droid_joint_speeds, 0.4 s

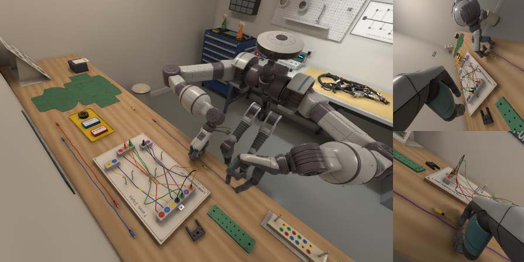R joints 116 37 -94 122 -137 86 -90, 684 -20 4, 4 0 -100, 100 -4 4, 4, tips 24 41 133, 27 76 135, 9 54 92. L joints 119 62 -74 98 111 -51 -69, 824 260 225, 60 -10 -79, -1 99 -13, 10, tips 22 -36 153, 23 -79 155, 8 -54 93. Torso joints 356. Base. Camera 1207 352 777, -59 -45 -67, -68 72 11

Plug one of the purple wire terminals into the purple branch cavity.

[-0.02, 0.00, -0.01, -0.01, -0.03, -0.02, 0.00, 0.96, 0.000, 0.000, 0.000, 0.000, 0.000, 0.000, 0.000, 0.000, 0.000, 0.00, 0.00, 0.00, -0.01, 0.00, 0.00, 0.00, 0.91, 0.000, 0.000, 0.000, 0.000, 0.000, 0.000, 0.000, 0.000, 0.000, 0.000, 0.000, 0.000, 0.000]
